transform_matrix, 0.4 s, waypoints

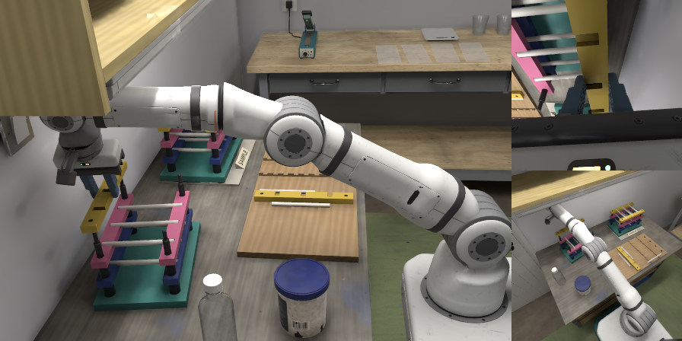R 760 41 192, 5 -35 -94, 99 14 0, 28. Base. Camera 307 855 706, 16 -86 -49, -99 -15 -6
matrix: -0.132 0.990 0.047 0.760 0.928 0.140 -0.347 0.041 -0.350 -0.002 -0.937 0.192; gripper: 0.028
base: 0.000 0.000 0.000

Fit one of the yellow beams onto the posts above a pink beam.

matrix: -0.125 0.991 0.045 0.760 0.929 0.132 -0.347 0.040 -0.350 -0.002 -0.937 0.184; gripper: 0.000
